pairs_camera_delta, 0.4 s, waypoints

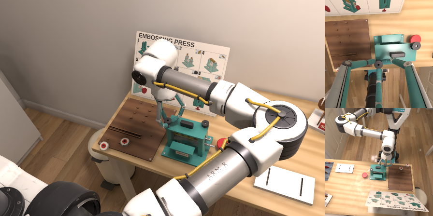R 20 47 983, 9 66 75, 55 59 -59, 21, tips 0 -18 199, 14 8 198, -14 8 198. Base. Camera 936, -9 -66 -75

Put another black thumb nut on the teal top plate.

position x=+1 y=+8 z=+8 grip=-15 thumb thumb_x=+0 thumb_y=+11 thumb_z=-3 index index_x=-14 index_y=-9 index_z=-5 middle middle_x=+14 middle_y=-9 middle_z=-5 | base forward=+0 left=+0 turn_left=+0.0
